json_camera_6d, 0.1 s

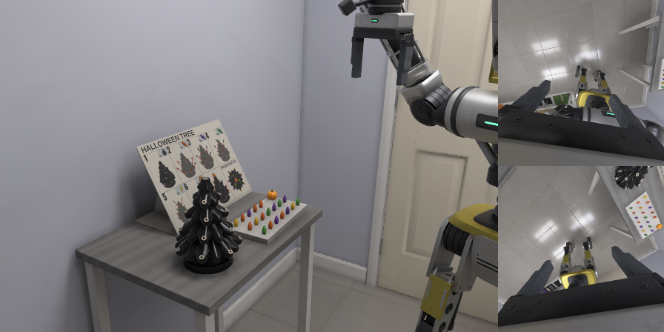R 264 -185 921, 0 94 33, -54 -28 79, 110. L 523 -168 702, 0 94 33, -54 -28 79, 110. Base. Camera 669, 0 -94 -34
{"right": {"position": [0.264, -0.185, 0.921], "rotation": [-0.842, 0.182, -0.508, -0.539, -0.281, 0.794], "gripper": 0.110}, "left": {"position": [0.523, -0.168, 0.702], "rotation": [-0.841, 0.182, -0.509, -0.540, -0.281, 0.793], "gripper": 0.110}, "base": [0.000, 0.000, 0.000]}

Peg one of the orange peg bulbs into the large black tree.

{"right": {"position": [0.263, -0.185, 0.921], "rotation": [-0.842, 0.183, -0.507, -0.539, -0.280, 0.794], "gripper": 0.110}, "left": {"position": [0.522, -0.169, 0.702], "rotation": [-0.842, 0.183, -0.508, -0.540, -0.281, 0.793], "gripper": 0.110}, "base": [0.049, -0.001, -0.066]}
